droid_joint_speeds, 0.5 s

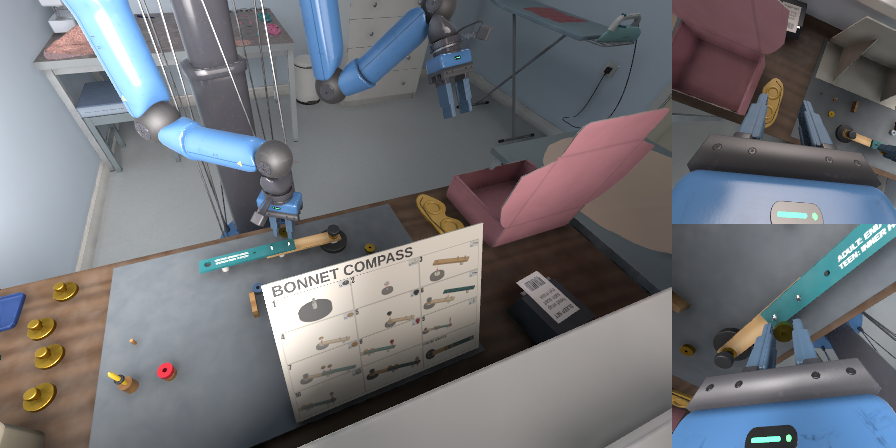R joints -32 -2 100 0 -98 -106, 375 -33 90, 1 0 -100, -67 -74 0, 26. L joints 40 4 135 25 -107 154, 444 408 346, 61 0 -79, 0 -100 0, 45. Torso joints 752. Base. Camera 855 -206 689, -54 38 -75, 53 85 4

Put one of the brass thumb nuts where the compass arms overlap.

[-0.04, 0.00, -0.03, 0.00, 0.02, 0.03, 0.82, 0.00, 0.00, 0.00, 0.00, 0.00, 0.00, 0.53, 0.000, 0.000, 0.000, 0.000]
